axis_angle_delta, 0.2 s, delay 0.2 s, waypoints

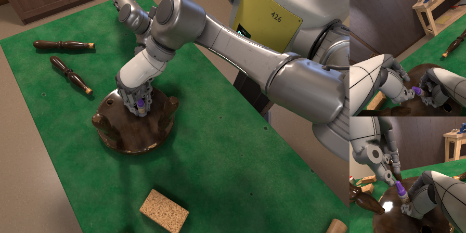R 575 6 48, 13 76 -64, 98 -17 0, 7, tips 16 34 134, 17 67 135, 7 48 69, -11 45 61. L 582 12 135, 0 0 -100, -100 0 0, 12, tips 15 -30 134, 16 -71 136, 7 -47 80, -11 -43 71. Camera 698 327 640, -29 -37 -88, -83 56 4

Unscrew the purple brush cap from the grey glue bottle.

right position: 0.0 0.0 -0.6; rotation: -0.10 0.99 0.00 0.3; gripper: 0.0; thumb: 0.0 1.2 -0.3; index: 0.1 -1.2 -0.3; middle: -0.1 0.1 -0.1; ring: 0.0 0.2 -0.1
left position: 0.0 0.0 0.0; gripper: 1.2; thumb: 0.0 0.0 0.0; index: -0.1 0.1 0.0; middle: 0.0 0.0 0.0; ring: 0.0 0.0 -0.1
